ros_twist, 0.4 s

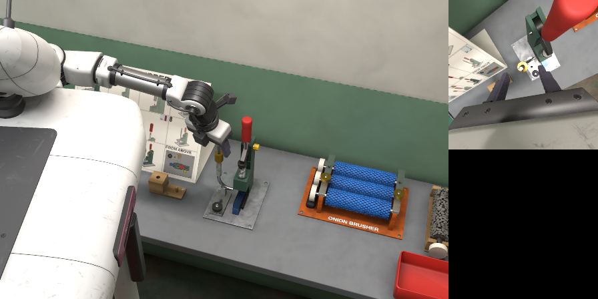R 599 -303 210, 27 -17 -95, -54 -84 0, 60. Base. Camera -556 -386 1291, 73 4 -69, 6 -100 1

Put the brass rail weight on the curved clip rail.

twist: {linear: {x: -0.107, y: 0.037, z: 0.127}, angular: {x: 0.00, y: 0.00, z: 0.00}}
gripper: {position: 0.060}
cmd_vel: {linear: {x: 0.000, y: 0.000}, angular: {z: 0.000}}
